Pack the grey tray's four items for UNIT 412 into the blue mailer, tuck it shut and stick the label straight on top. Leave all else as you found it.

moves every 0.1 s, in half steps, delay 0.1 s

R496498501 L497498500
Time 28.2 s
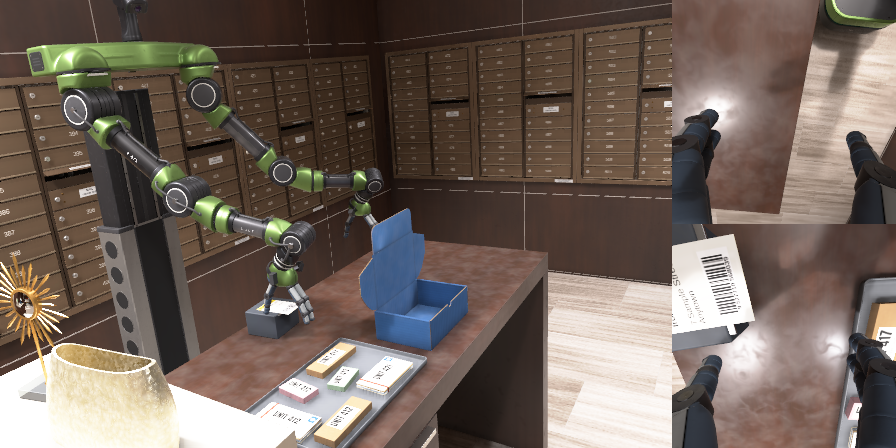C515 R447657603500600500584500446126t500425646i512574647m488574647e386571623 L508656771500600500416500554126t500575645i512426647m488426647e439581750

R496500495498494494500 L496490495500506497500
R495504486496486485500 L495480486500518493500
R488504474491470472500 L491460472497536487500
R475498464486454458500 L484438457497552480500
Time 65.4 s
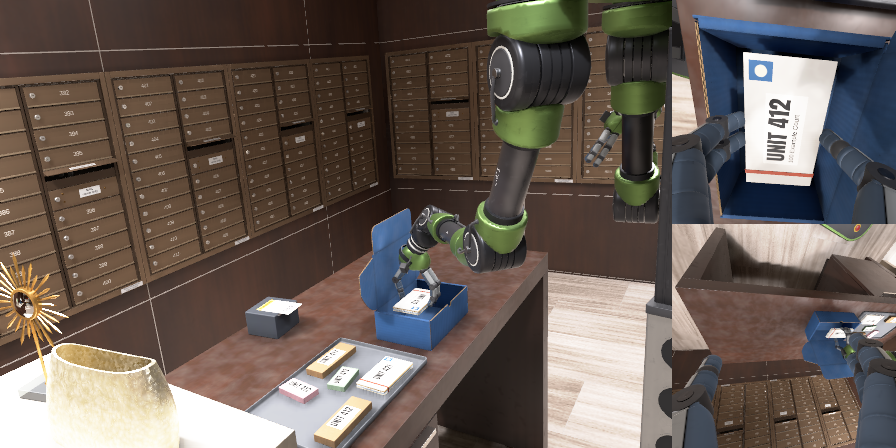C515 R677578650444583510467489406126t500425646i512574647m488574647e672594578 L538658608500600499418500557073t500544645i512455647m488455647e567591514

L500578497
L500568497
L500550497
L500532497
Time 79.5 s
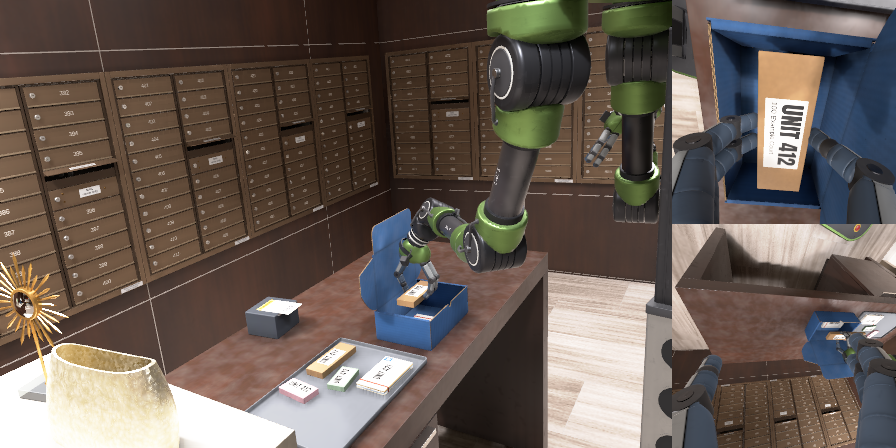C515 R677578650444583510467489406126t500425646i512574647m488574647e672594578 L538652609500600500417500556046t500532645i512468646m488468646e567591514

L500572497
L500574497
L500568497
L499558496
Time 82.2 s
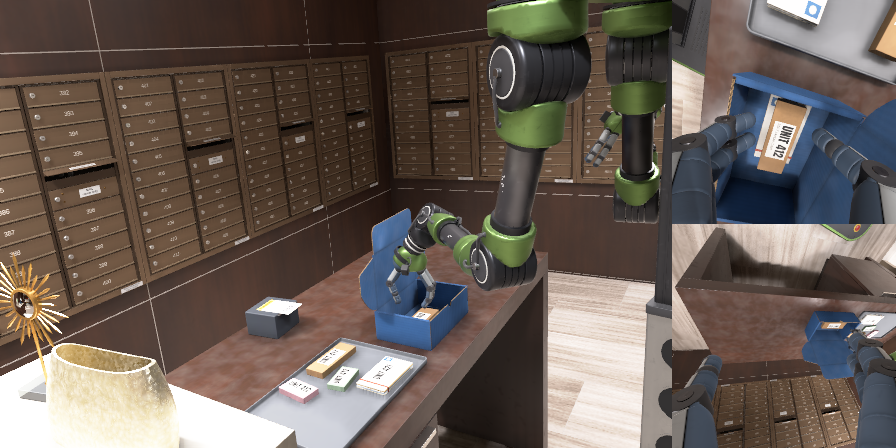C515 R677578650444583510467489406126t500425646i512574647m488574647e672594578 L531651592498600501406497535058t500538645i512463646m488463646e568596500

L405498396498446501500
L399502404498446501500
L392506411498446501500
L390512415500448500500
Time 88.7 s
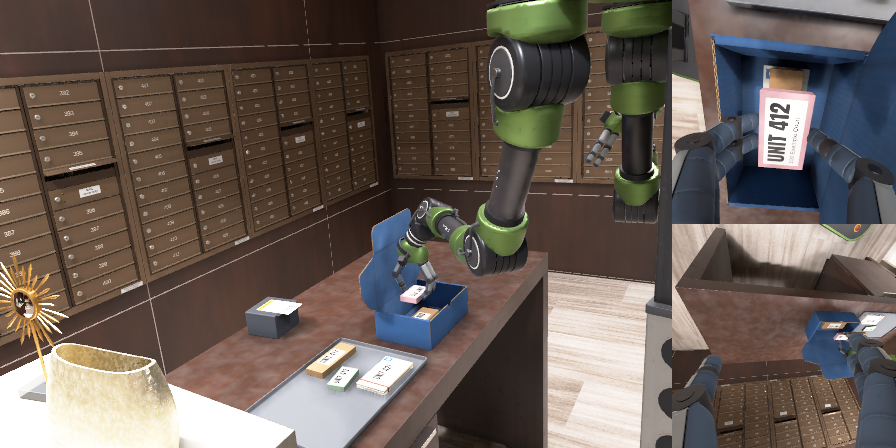C515 R676578651444583510467489406126t500425646i512574647m488574647e672594578 L537650607500600500418500557044t500531645i512469646m488469646e567592511

hold
L500512497
L500528497
L499552496
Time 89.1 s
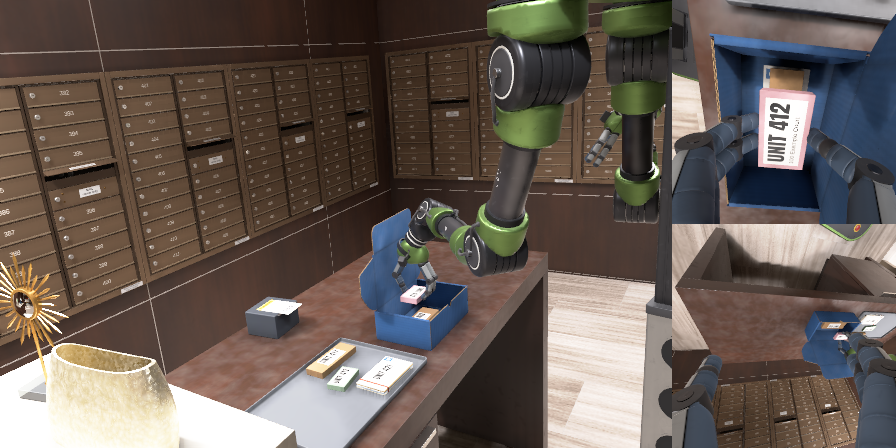C515 R677578650444583510467489406126t500425646i512574647m488574647e672594578 L537651607500600500418500557044t500531645i512469646m488469646e567592511

L499566496
L499572496
L500564497
L500548497
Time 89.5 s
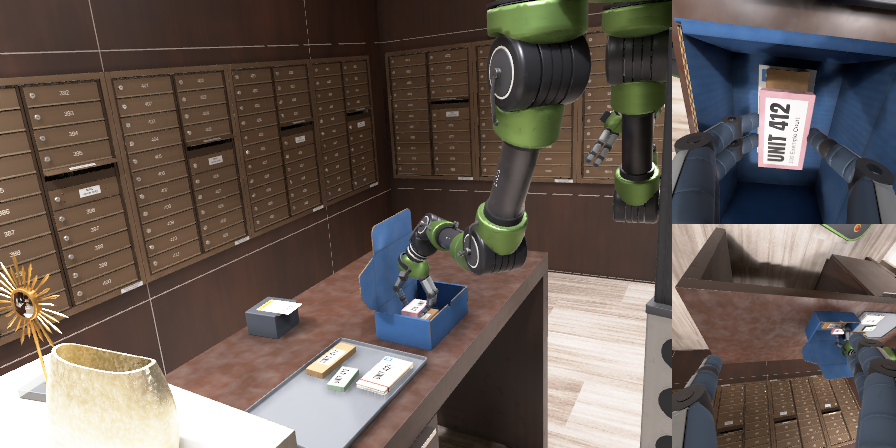C515 R677578650444583510467489406126t500425646i512574647m488574647e672594578 L537664607500600500418500557044t500531645i512469646m488469646e566591513

L500532497
L500516497
hold
hold
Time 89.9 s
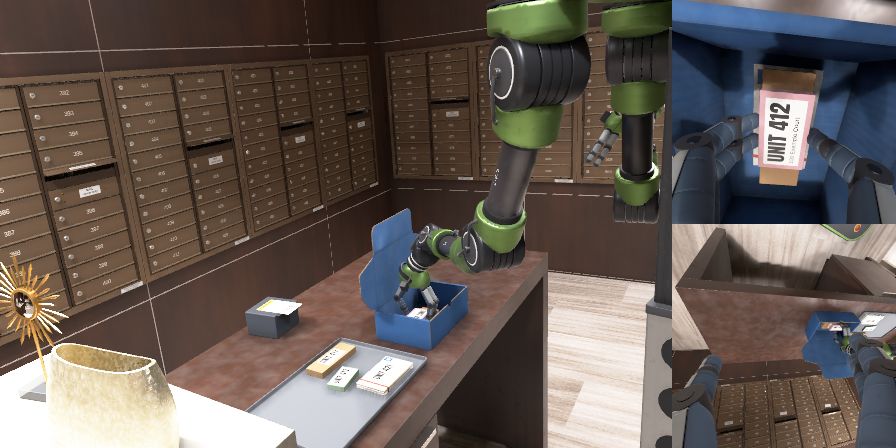C515 R677578651444583510467489406126t500425646i512574647m488574647e672594578 L537668607500600500418500557044t500531645i512469646m488469646e566591514

hold
L499500498t500491498i500508498m500508498
L499502498t500497500i500503500m500503500
Lt500501500i500499500m500499500
Lt500502500i500498500m500498500
L499496496t500503500i500497500m500497500
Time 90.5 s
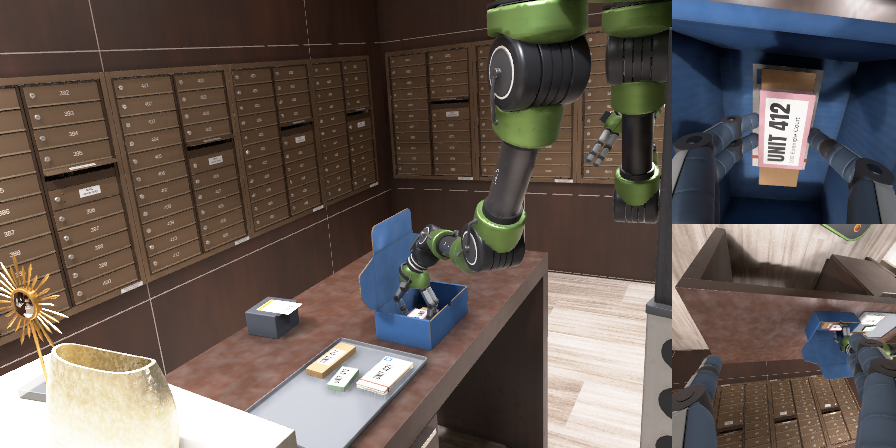C515 R677578650444583510467489406126t500425646i512574647m488574647e672594578 L537668607500600500418500557047t500532645i512468647m488468647e566590514

L499486496t500503500i500496500m500496500
L499458496t500503500
L500432493
L497416472t500502500
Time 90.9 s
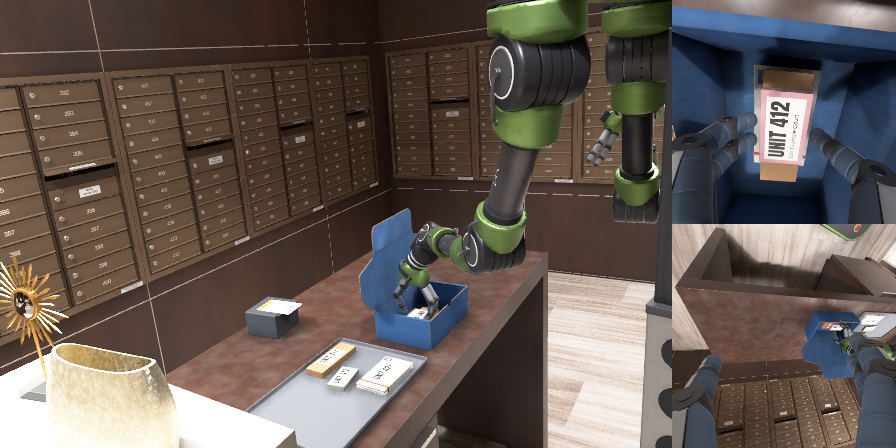C515 R676578651444583510467489406126t500425646i512574647m488574647e672594578 L537665607500600500418500557054t500535645i512464647m488464647e566591513

L491420449503498500500
L477438417504498502500
L461458394504496502500
L443480383503494500500
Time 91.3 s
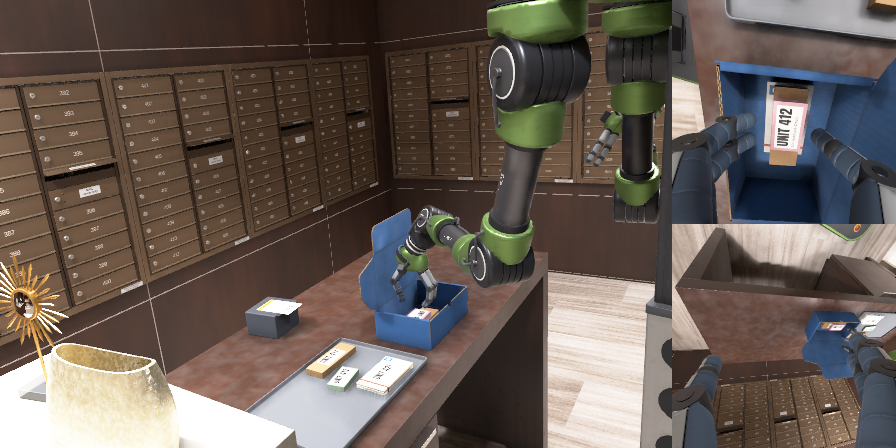C515 R677578651444583510467489406126t500425646i512574647m488574647e672594578 L534652598499600502417498556056t500537645i512464647m488464647e567595504

L427494385t500501501
L413506393500494500500
L405514399500494500500
L398522407497492500500
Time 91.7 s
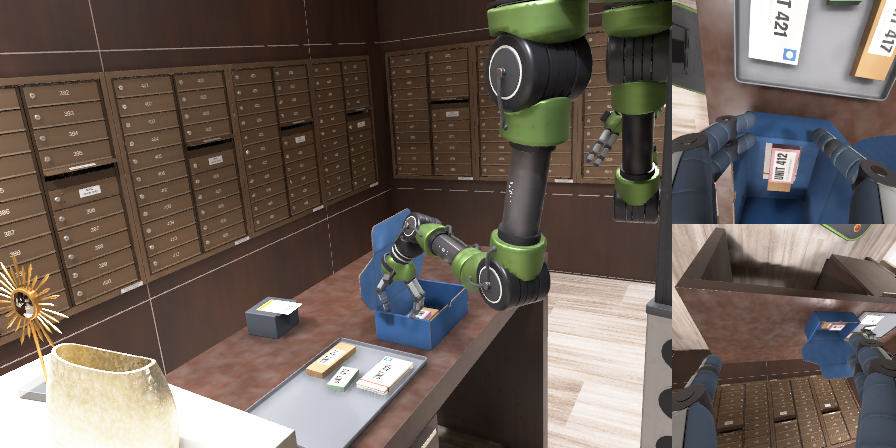C515 R676578650444583510467489406126t500425646i512574647m488574647e672594578 L520652577499600503415498553057t500538646i512464647m488464647e568600486

L395526412497492500500
L391528417497492500500
L390532418497492500500
L389532421497492500500
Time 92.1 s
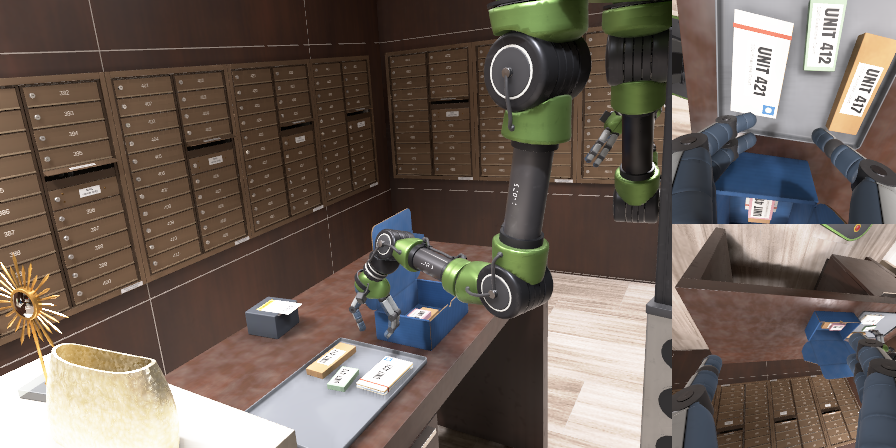C515 R677578651444583510467489406126t500425646i512574647m488574647e672594578 L504656564500600502413499549057t500538646i512464647m488464647e567600483

L393530426497492500500
L413526438498494501500
L435518454498496501500
L464510472
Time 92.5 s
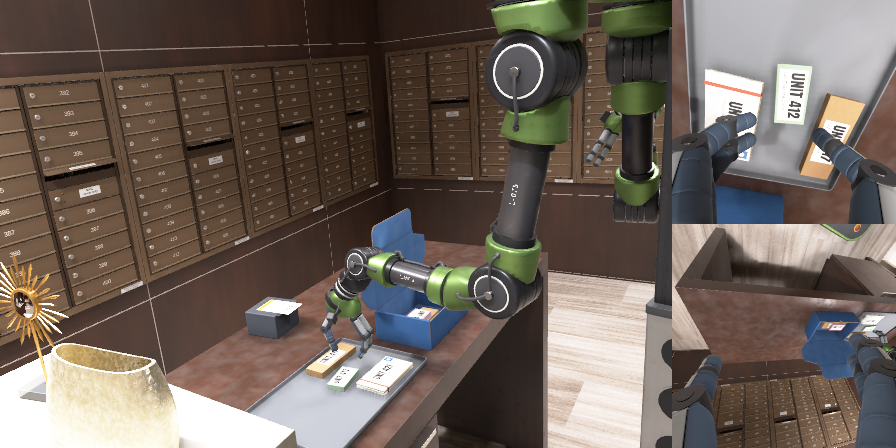C515 R676578650444583510467489406126t500425646i512574647m488574647e672594578 L486661553501600500411500546057t500538646i512464647m488464647e563599483

hold
hold
hold
L500512497
L498524497t500496499i500503500m500503500
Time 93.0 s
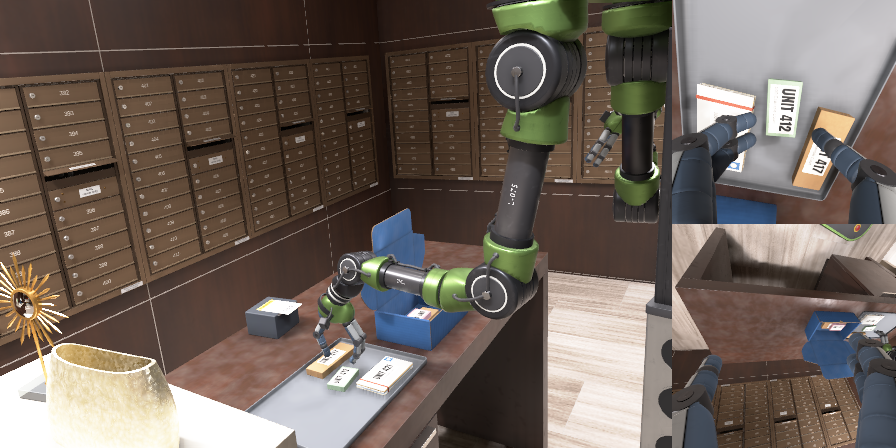C515 R677578650444583510467489406126t500425646i512574647m488574647e672594578 L483662550500600500411500545057t500538646i512464647m488464647e562599483

L498540497t500497500i500502500m500502500
L498548497t500495499i500504500m500504500
L498548497t500499500i500501500m500501500
L498544497
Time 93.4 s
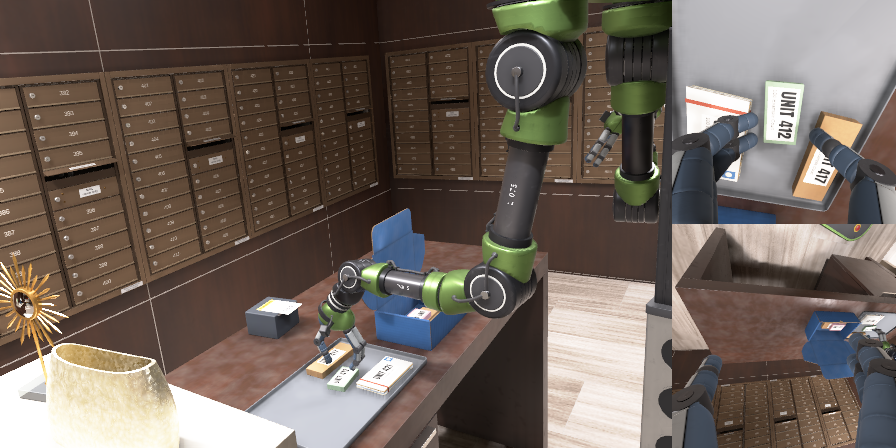C515 R676578650444583510467489406126t500425646i512574647m488574647e672594578 L483669550500600500411500545050t500534645i512466647m488466647e561599484

L500534497t500501500
L502526496
Lt500501500
L500506497
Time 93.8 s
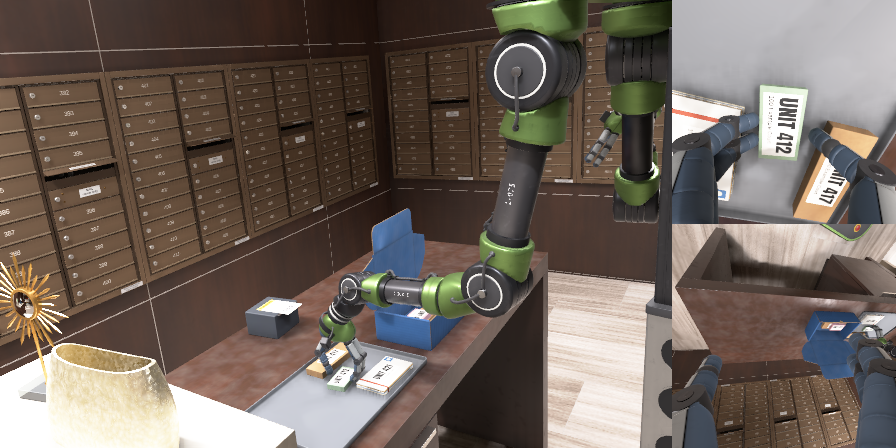C515 R676578650444583510467489406126t500425646i512574647m488574647e672594578 L483675550500600500411500545051t500534645i512466647m488466647e560599485

hold
hold
hold
L499500498t500496500i500504500m500504500
L499502498t500495500i500505500m500505500
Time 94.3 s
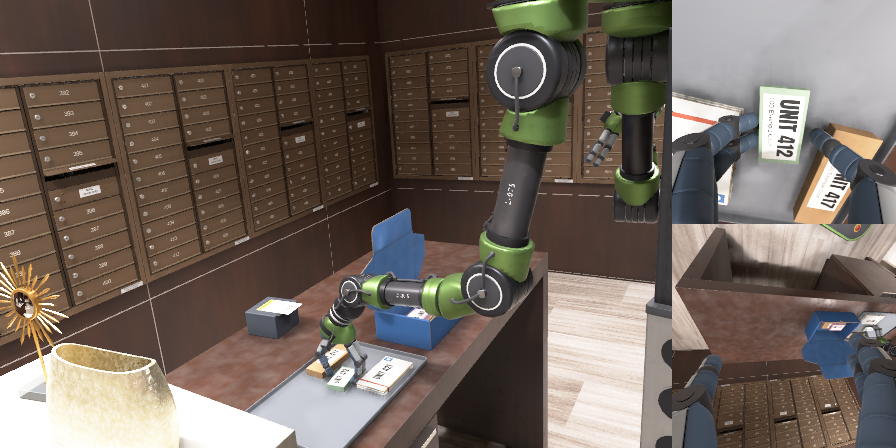C515 R677578650444583510467489406126t500425646i512574647m488574647e672594578 L483675550500600500411500545051t500535645i512466647m488466647e560599485

Li500505500m500505500
L500502497t500495500i500505500m500505500
Lt500498500i500502500m500501500
L500498497t500494499i500505499m500505499
L500490497t500489497i500509498m500509498
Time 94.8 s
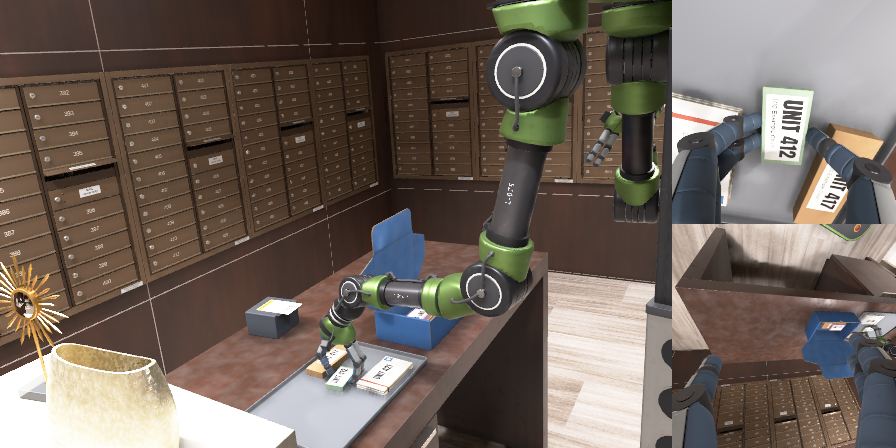C515 R677578650444583510467489406126t500425646i512574647m488574647e672594578 L483676550500600500411500545043t500531646i512470647m488470647e560599485

L502478499t500487496i500510497m500510497
L506460501t500486496i500511497m500511497
L513446507t500487497
L534440522500502500500
